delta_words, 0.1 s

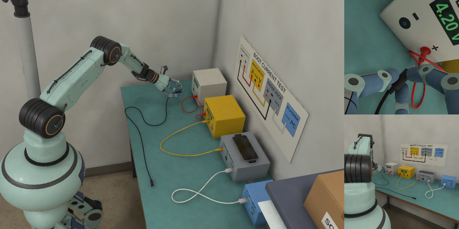R 55 1056 1443, 80 60 9, 35 -34 -87, 12, tips 0 -13 146, 14 8 145, -12 7 146. Base. Camera 1119, 1 65 76, 100 -2 0

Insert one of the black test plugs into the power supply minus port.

R right 20 down 12 away 35 tipnear 2 ccw 7 tipright 4 close 12t500504498i498499499m506494497
